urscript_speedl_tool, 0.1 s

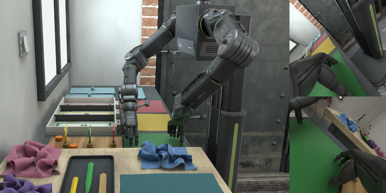R -33 480 1171, 0 100 -2, 9 -2 -100, 46, tips 10 11 107, 25 72 106, 3 67 106, -9 35 81, -17 30 65. L 154 481 1188, 0 100 2, 9 2 -100, 81, tips 13 11 103, 17 -85 105, 3 -89 105, -11 -90 102, -23 -85 87. Base. Camera 501, 1 25 97, 100 -3 0

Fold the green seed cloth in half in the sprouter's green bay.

speedl(in_tool([0.000, 0.000, 0.000, 0.00, 0.00, 0.00]), a=5) # right
rq_move(0) # right
set_thumb([0.002, -0.015, -0.009]) # right
set_index([-0.024, 0.025, -0.004]) # right
set_middle([0.000, 0.000, 0.000]) # right
set_ring([-0.017, 0.072, -0.006]) # right
set_little([-0.005, 0.129, -0.043]) # right
speedl(in_tool([0.000, 0.000, 0.000, 0.00, 0.00, 0.00]), a=5) # left
rq_move(0) # left
set_thumb([0.000, 0.000, 0.000]) # left
set_index([0.000, 0.000, 0.000]) # left
set_middle([0.000, 0.000, 0.000]) # left
set_ring([0.000, 0.000, 0.000]) # left
set_little([0.000, 0.000, 0.000]) # left
set_base([0.000, 0.000, 0.00])
